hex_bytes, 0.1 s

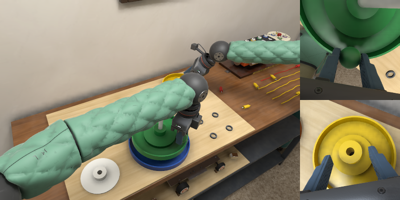R 183 610 848, -57 79 22, 36 0 93, 62. L 124 580 463, 0 100 0, 52 0 85, 34. Camera 686, 2 67 74, 100 -3 0

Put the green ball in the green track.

7F58048608018007FF6EC80F7F68497FD7F17FCB8F
